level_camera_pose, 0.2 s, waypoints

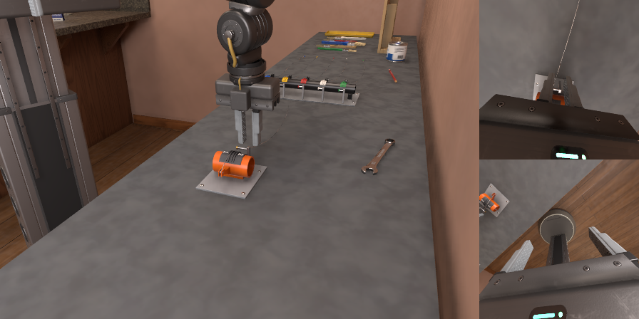R -317 42 500, 0 100 0, -75 0 -66, 110. L 14 301 684, 3 100 8, 92 0 -38, 19. Camera 354, -1 45 89, 100 2 0
R421510375500600500425500434110 L504575421503600508592500462019

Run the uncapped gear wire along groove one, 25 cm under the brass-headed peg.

L504567421503600508592500462056
